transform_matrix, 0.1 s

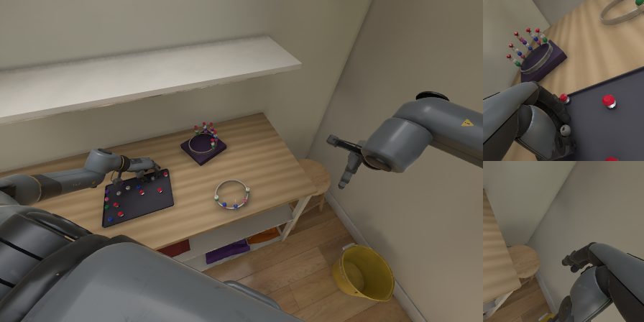R 520 -144 1073, 0 0 -100, 96 -28 0, 96, tips 17 -13 122, 29 106 123, 6 107 125, -18 107 121. L 406 571 800, -2 0 -100, -90 44 1, 22, tips 17 -28 124, 25 -66 125, 6 -66 125, -13 -40 66. Camera 120 27 1500, 58 23 -78, 36 -93 0
right matrix: 0.278 0.961 -0.001 0.520 0.961 -0.278 0.003 -0.144 0.002 -0.002 -1.000 1.073; gripper: 0.096; thumb: 0.017 -0.013 0.122; index: 0.029 0.106 0.123; middle: 0.006 0.107 0.125; ring: -0.018 0.107 0.121
left matrix: -0.436 -0.900 -0.015 0.406 -0.900 0.436 0.000 0.571 0.007 0.014 -1.000 0.800; gripper: 0.022; thumb: 0.017 -0.028 0.124; index: 0.025 -0.066 0.125; middle: 0.006 -0.066 0.125; ring: -0.013 -0.040 0.066

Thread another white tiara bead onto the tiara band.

right matrix: 0.278 0.961 -0.001 0.520 0.961 -0.278 0.002 -0.144 0.002 -0.002 -1.000 1.073
left matrix: -0.438 -0.899 -0.016 0.406 -0.899 0.438 0.002 0.570 0.005 0.015 -1.000 0.799; thumb: 0.017 -0.027 0.124; index: 0.025 -0.065 0.124; ring: -0.013 -0.040 0.067
